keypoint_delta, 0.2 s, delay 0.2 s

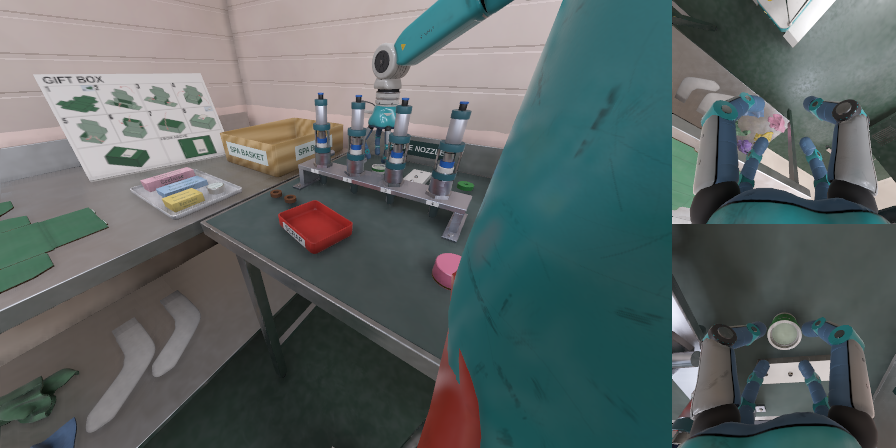R 128 199 636, 0 100 0, 100 0 9, 55, tips 0 -34 123, 34 0 123, 0 34 123, -34 0 123. L -337 137 -116, -1 100 0, 81 1 -59, 59, tips 0 36 123, 36 0 123, 0 -36 123, -36 0 123. Base. Head -54 34. Camera 274, 0 57 82, 100 0 0

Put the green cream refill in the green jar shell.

R498531500497499498505499505t500500500i500500500m500500500r500500500 L500500500504500497496500503t500500500i500500500m500500500r500500500 B500500500
